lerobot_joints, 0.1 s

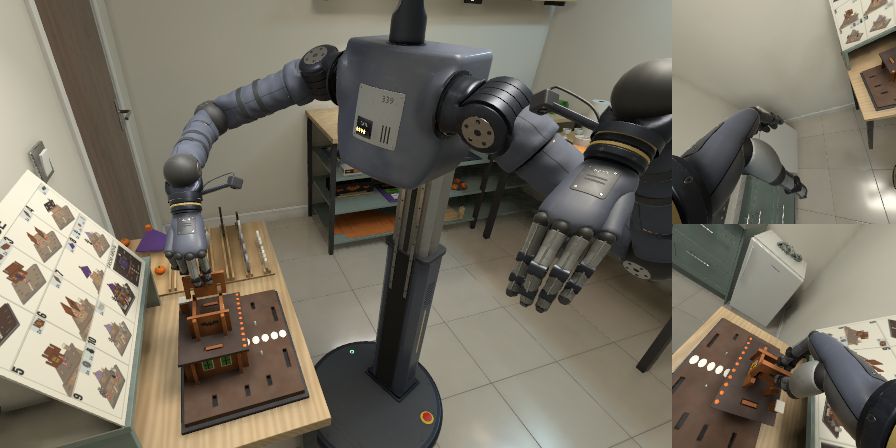R joints 56 46 -71 105 72 -50 -7, 506 -98 214, 1 5 -100, 49 87 5, 2, tips 15 37 124, 24 53 126, 6 55 125, -10 42 56, -22 41 52. L joints -22 57 73 139 86 -109 18, 288 426 448, 0 0 -100, -100 0 0, 96, tips 15 12 123, 21 -106 124, 4 -106 125, -13 -107 122, -28 -104 102. Torso joints 898. Base. Camera 720 514 731, -58 -61 -54, -73 68 3
{"right_j1.pos": 55.8, "right_j2.pos": 46.1, "right_j3.pos": -71.5, "right_j4.pos": 104.8, "right_j5.pos": 71.7, "right_j6.pos": -49.7, "right_j7.pos": -7.2, "right_grip.pos": 2, "right_thumb_x.pos": 14.6, "right_thumb_y.pos": 37.0, "right_thumb_z.pos": 124.3, "right_index_x.pos": 24.3, "right_index_y.pos": 53.2, "right_index_z.pos": 126.3, "right_middle_x.pos": 6.2, "right_middle_y.pos": 55.3, "right_middle_z.pos": 125.0, "right_ring_x.pos": -9.7, "right_ring_y.pos": 42.0, "right_ring_z.pos": 56.1, "right_little_x.pos": -21.7, "right_little_y.pos": 41.0, "right_little_z.pos": 51.5, "left_j1.pos": -21.9, "left_j2.pos": 56.6, "left_j3.pos": 72.9, "left_j4.pos": 139.1, "left_j5.pos": 86.1, "left_j6.pos": -108.7, "left_j7.pos": 17.6, "left_grip.pos": 100, "left_thumb_x.pos": 15.0, "left_thumb_y.pos": 12.0, "left_thumb_z.pos": 123.1, "left_index_x.pos": 21.1, "left_index_y.pos": -105.7, "left_index_z.pos": 124.2, "left_middle_x.pos": 4.0, "left_middle_y.pos": -106.2, "left_middle_z.pos": 125.3, "left_ring_x.pos": -12.6, "left_ring_y.pos": -106.9, "left_ring_z.pos": 121.5, "left_little_x.pos": -28.2, "left_little_y.pos": -104.4, "left_little_z.pos": 102.2, "t1.pos": 897.8, "forward.pos": 0.0, "left.pos": 0.0, "turn_left.pos": 0.0}

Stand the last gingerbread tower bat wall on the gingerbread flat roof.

{"right_j1.pos": 55.0, "right_j2.pos": 46.3, "right_j3.pos": -71.4, "right_j4.pos": 104.6, "right_j5.pos": 71.3, "right_j6.pos": -48.6, "right_j7.pos": -7.2, "right_grip.pos": 1, "right_thumb_x.pos": 16.8, "right_thumb_y.pos": 50.8, "right_thumb_z.pos": 119.7, "right_index_x.pos": 22.1, "right_index_y.pos": 45.0, "right_index_z.pos": 123.3, "right_middle_x.pos": 6.2, "right_middle_y.pos": 50.0, "right_middle_z.pos": 122.0, "right_ring_x.pos": -9.8, "right_ring_y.pos": 42.1, "right_ring_z.pos": 55.8, "right_little_x.pos": -21.3, "right_little_y.pos": 41.0, "right_little_z.pos": 51.6, "left_j1.pos": -21.9, "left_j2.pos": 56.6, "left_j3.pos": 72.9, "left_j4.pos": 139.1, "left_j5.pos": 86.1, "left_j6.pos": -108.7, "left_j7.pos": 17.6, "left_grip.pos": 100, "left_thumb_x.pos": 15.0, "left_thumb_y.pos": 12.0, "left_thumb_z.pos": 123.1, "left_index_x.pos": 21.1, "left_index_y.pos": -105.7, "left_index_z.pos": 124.2, "left_middle_x.pos": 4.0, "left_middle_y.pos": -106.2, "left_middle_z.pos": 125.3, "left_ring_x.pos": -12.6, "left_ring_y.pos": -106.9, "left_ring_z.pos": 121.5, "left_little_x.pos": -28.2, "left_little_y.pos": -104.4, "left_little_z.pos": 102.2, "t1.pos": 897.8, "forward.pos": 0.0, "left.pos": -0.1, "turn_left.pos": 0.0}
